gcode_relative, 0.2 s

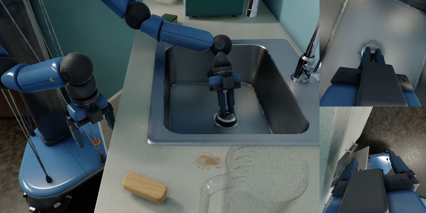R 566 -4 839, 0 0 -100, 0 -100 0, 94. L 723 416 778, 50 -31 -81, -51 -86 1, 19. Camera 1093 -180 1386, -59 47 -66, 65 76 -3

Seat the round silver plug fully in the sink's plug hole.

T2 G91 G1 X-0.1 Y-1.5 Z-5.6 A0.0 B0.0 C0.0 S0.3
